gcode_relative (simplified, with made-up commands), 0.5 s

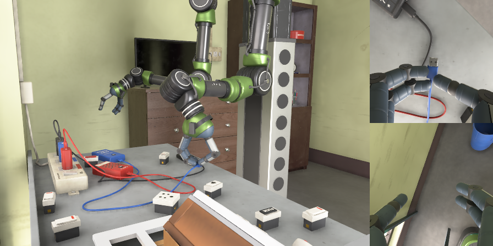R 505 -484 836, 43 -27 -86, -84 -47 -27, 78, tips 0 -48 145, 12 47 147, -12 47 147. L 410 357 753, -2 -5 -100, -59 81 -3, 4, tips 0 11 128, 12 -12 131, -12 -7 131. Base. Camera 782 1070 1003, -42 -90 -16, -91 42 0

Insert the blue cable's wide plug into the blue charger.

T1 G91 G1 X0.0 Y0.0 Z0.0 A0.0 B0.0 C0.0 S77.6
T2 G91 G1 X23.7 Y-14.8 Z32.7 A2.0 B-7.6 C-2.2 S0.0
T2 M100 (thumb) 0.0 -2.0 -2.0
T2 M100 (index) 0.0 2.0 -1.0
T2 M100 (middle) 0.0 2.1 -1.5
